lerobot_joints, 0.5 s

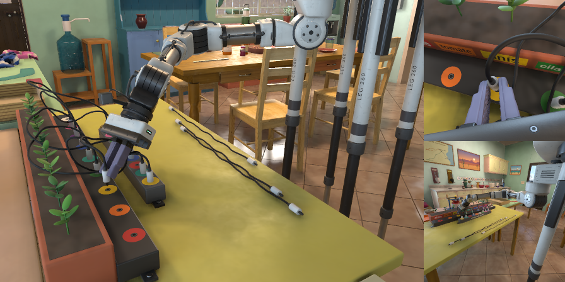R joints 32 87 -99 86 62 -46 40, 935 165 83, 60 28 -75, 44 -90 1, 14. Torso joints 672. Base. Camera 1079 862 434, -46 -80 -38, -87 49 1
{"j1.pos": 32.5, "j2.pos": 86.9, "j3.pos": -98.7, "j4.pos": 85.5, "j5.pos": 62.1, "j6.pos": -46.2, "j7.pos": 39.6, "grip.pos": 12, "t1.pos": 671.7, "forward.pos": 0.0, "left.pos": 0.0, "turn_left.pos": 0.0}

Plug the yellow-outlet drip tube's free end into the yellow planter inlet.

{"j1.pos": 31.7, "j2.pos": 85.8, "j3.pos": -100.6, "j4.pos": 84.4, "j5.pos": 60.2, "j6.pos": -44.5, "j7.pos": 41.2, "grip.pos": 0, "t1.pos": 670.0, "forward.pos": 0.0, "left.pos": 0.0, "turn_left.pos": 0.0}
